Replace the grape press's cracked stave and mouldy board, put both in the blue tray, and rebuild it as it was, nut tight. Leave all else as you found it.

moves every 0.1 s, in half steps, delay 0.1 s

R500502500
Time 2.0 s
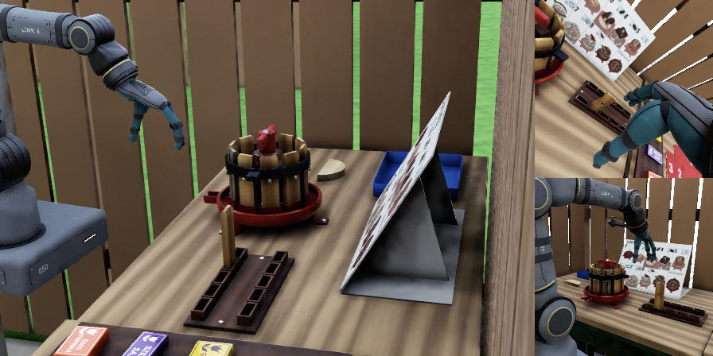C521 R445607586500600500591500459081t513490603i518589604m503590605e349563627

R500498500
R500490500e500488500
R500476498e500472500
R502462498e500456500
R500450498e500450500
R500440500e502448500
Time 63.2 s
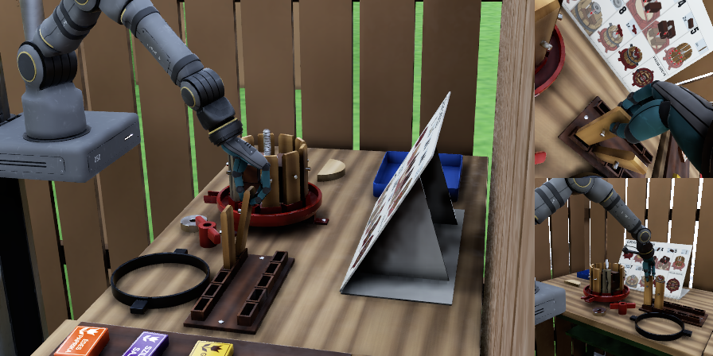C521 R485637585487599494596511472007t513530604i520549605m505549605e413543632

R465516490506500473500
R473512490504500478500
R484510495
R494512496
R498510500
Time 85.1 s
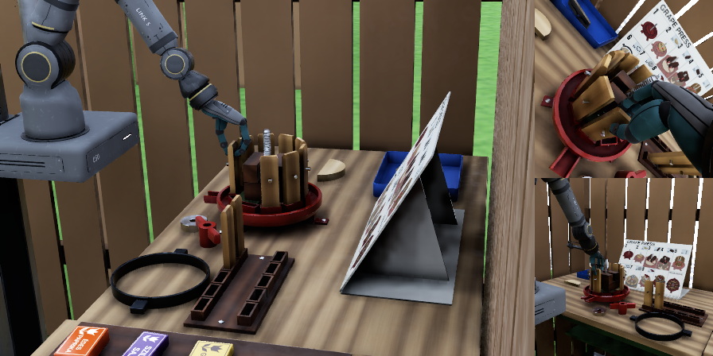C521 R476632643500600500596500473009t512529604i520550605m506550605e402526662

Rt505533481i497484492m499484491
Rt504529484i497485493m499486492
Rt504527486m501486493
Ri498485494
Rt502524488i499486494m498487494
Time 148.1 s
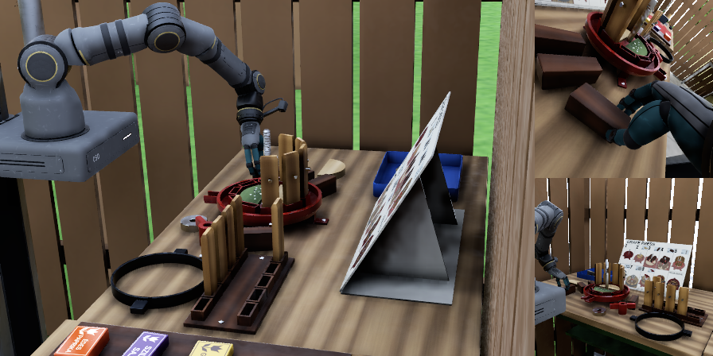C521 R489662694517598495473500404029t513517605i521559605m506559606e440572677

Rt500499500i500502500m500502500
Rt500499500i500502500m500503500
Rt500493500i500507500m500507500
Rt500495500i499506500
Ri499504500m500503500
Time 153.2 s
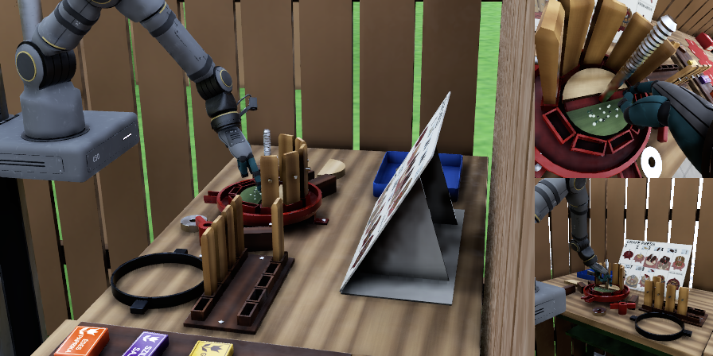C521 R485651642510598517530513406000t527565580i524592602m505533554e421544640

R498524500500500500500
R490514503
R486508503
R492498503
R500490502
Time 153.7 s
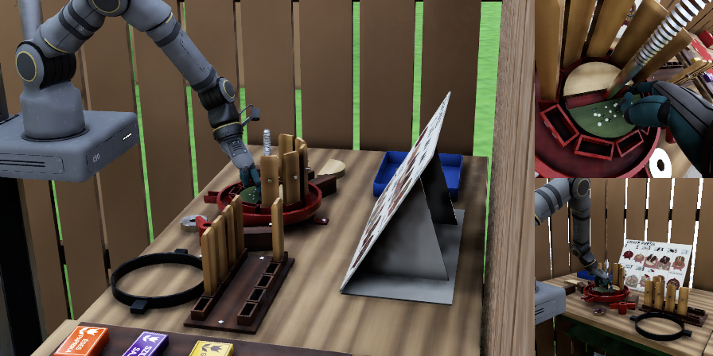C521 R484655643510598517530513406000t527565580i524592602m505533554e422545640

R501484514502500504500
R500480528503500510500
R505482544503500516500
R516488551505500520500
R529494544505500522500
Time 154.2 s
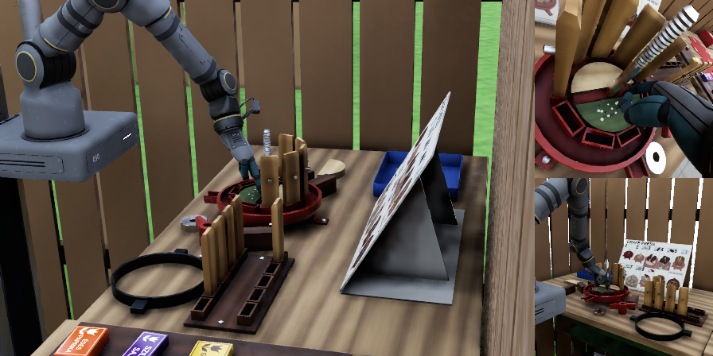C521 R484651648504598518529516406000t527565580i524592602m505533554e422545642

R536498530507500520500
R531500516
R518502503502500506500
hold
hold
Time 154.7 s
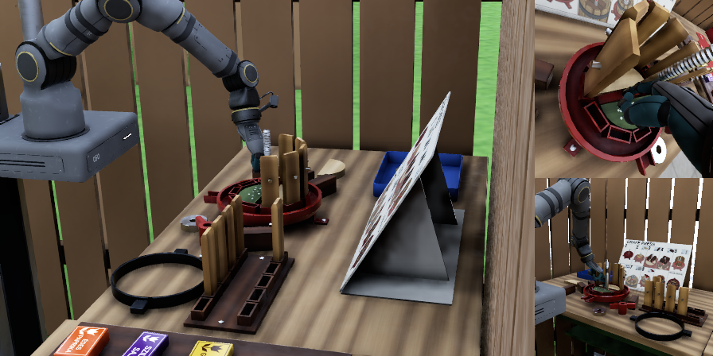C521 R489650653494597522527523406000t527565580i524591602m505533554e426550642

R500502500i500501500
hold
R500510500i500501500
R500516500
R500522500
R498522498
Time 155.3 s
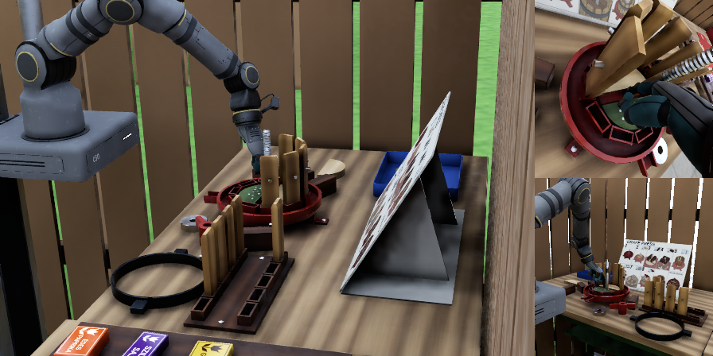C521 R489652653494597522527523406000t527565580i524593602m505533554e427551642

R494518500
R488510501
R486508503
R486508503
R490504503i498498501
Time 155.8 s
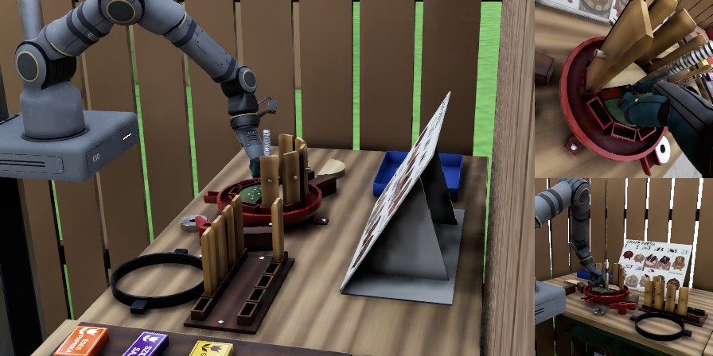C521 R488653654494598521527522406000t527565580i526595601m505533554e427550643

R494502502
R496498502i497497501
R498494500i497495501
R498492500i497496501
R498492500i497496502
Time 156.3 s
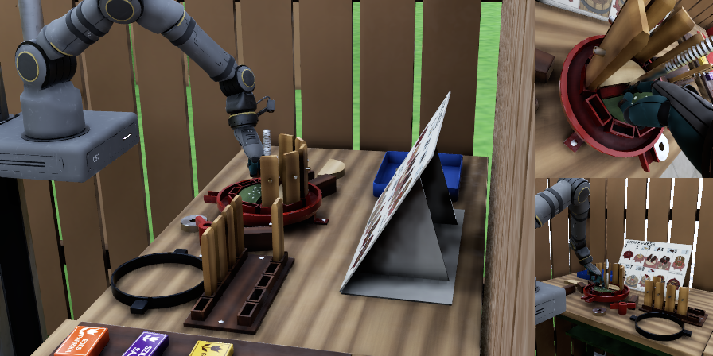C521 R487652654494597521527522406000t527565580i525594601m505533554e426550642

R496490500
R496490500i497495502
R494488500i496495502
R494490500
R492490501i496495502
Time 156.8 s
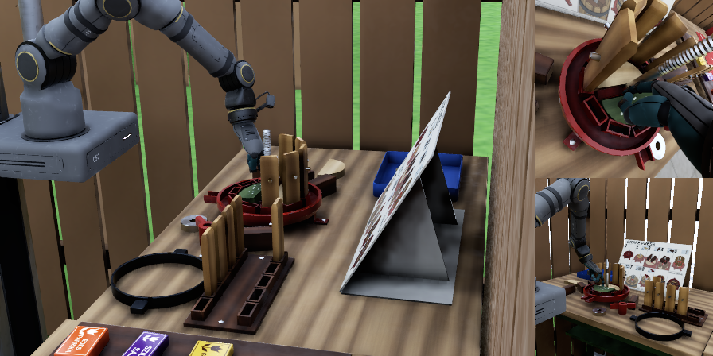C521 R487650654494597522527522406000t527565580i525593602m505533554e425548642

R492490501
R490490501500502498500
R490490501
R490492501500502496500i496494501
R490492501498500496500
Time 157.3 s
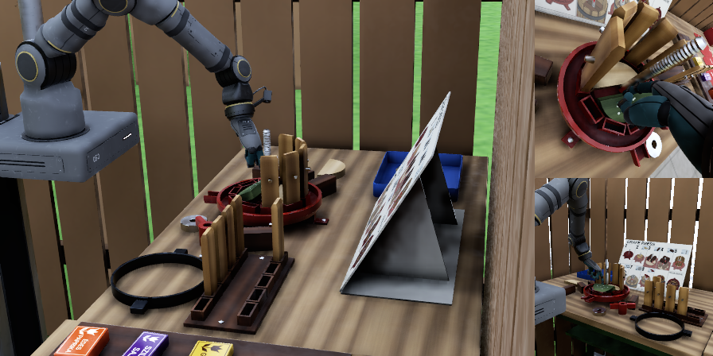C521 R486647654496598521528521406000t527565580i525592602m505533554e423545643

R488492501498500496500i496495501
R488494501500502496500
R488494499500502496500
R488496499500502496500
R488496499500502496500
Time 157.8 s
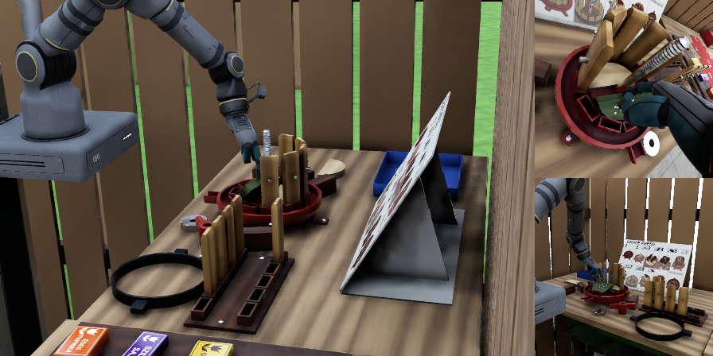C521 R484644654500598520529519406000t527565580i524590602m505533554e420542644

R488498501500502496500
R486500501500500496500i497498501
R486500501498500496500
R486502501498502496500
R486504501500502496500i498499501
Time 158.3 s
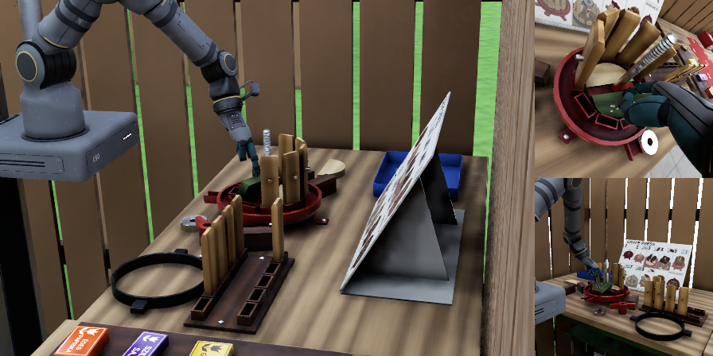C521 R482643655504598518530517406000t527565580i523590602m505533554e418540645

R488506501500502496500
R488506501500502496500
R486506501i497498501
R484506501
R484506501
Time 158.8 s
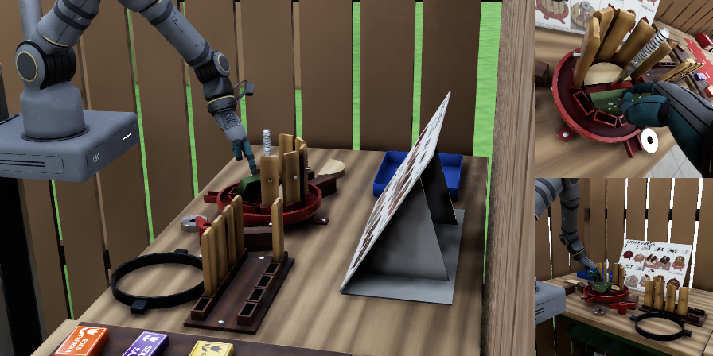C521 R479643655507598517530514406000t527565580i525592602m505533554e417538646

R484508501502502500500i496498501
Ri495499500
hold
hold
Ri493498501
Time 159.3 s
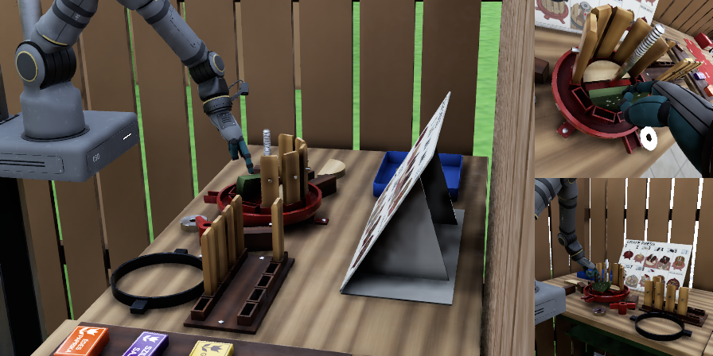C521 R478643656508598517531514406000t527565580i526593601m505533554e416537647

Ri493497501
hold
R496508496502502504500i493496502
hold
Ri493495502
hold
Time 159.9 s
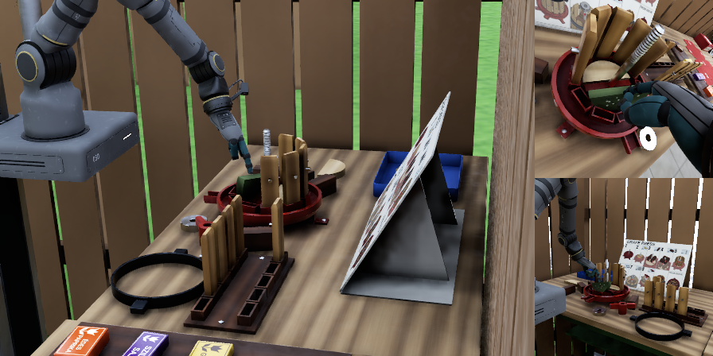C521 R478643656508598517531514406000t527565580i524594602m505533554e416537647

Ri494494502
Ri494495502
hold
Ri496495501
Ri501498500
